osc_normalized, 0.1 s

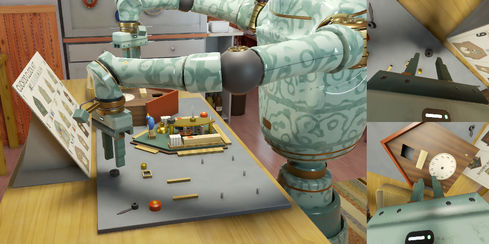R 540 -250 175, 0 0 -100, 83 56 0, 21. L 627 184 61, 0 0 -100, 46 -89 0, 42. Base. Camera 641 1027 475, -20 -91 -36, -98 21 -1

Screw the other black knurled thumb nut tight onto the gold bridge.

[0.000, 0.000, 0.000, 0.000, 0.000, 0.000, 0.61, 0.000, 0.000, 0.000, 0.000, 0.000, 0.000, 0.24, 0.000, 0.000, 0.000]
